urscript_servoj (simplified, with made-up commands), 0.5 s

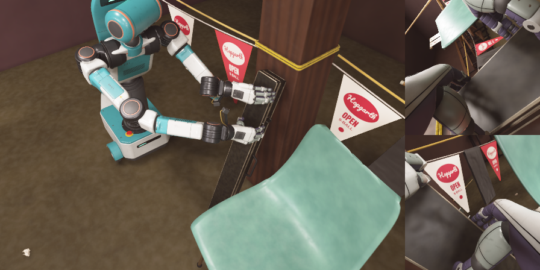R joints 102 -2 -78 43 127 -41 19, 727 255 633, -49 79 -37, 87 46 -16, 79, tips 15 0 122, 21 94 122, 4 96 123, -12 96 119, -28 94 102. L joints 73 18 -29 105 -44 -101 -35, 701 316 757, 0 98 -18, -100 -1 -3, 93, tips 17 12 122, 23 -105 118, 6 -104 123, -11 -104 119, -28 -98 100. Torso joints 23. Camera 1444 -438 1583, -59 37 -72, 55 83 -3
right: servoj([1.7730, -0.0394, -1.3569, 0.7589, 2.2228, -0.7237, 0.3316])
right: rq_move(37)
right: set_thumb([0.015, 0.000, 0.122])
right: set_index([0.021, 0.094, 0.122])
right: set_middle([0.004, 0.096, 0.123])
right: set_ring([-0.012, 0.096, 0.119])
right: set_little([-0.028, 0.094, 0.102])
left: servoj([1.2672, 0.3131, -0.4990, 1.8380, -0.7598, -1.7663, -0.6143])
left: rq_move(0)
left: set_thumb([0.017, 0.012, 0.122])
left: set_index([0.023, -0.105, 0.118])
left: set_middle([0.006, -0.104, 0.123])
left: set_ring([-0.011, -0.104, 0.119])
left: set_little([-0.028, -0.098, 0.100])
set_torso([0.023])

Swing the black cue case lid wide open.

right: set_middle([0.004, 0.095, 0.123])
right: set_ring([-0.013, 0.096, 0.119])
right: set_little([-0.028, 0.095, 0.102])
left: servoj([1.2680, 0.3153, -0.4974, 1.8411, -0.7624, -1.7632, -0.6133])
left: set_thumb([0.016, 0.017, 0.118])
left: set_index([0.023, -0.113, 0.114])
left: set_middle([0.006, -0.110, 0.120])
left: set_ring([-0.011, -0.111, 0.117])
left: set_little([-0.028, -0.103, 0.098])
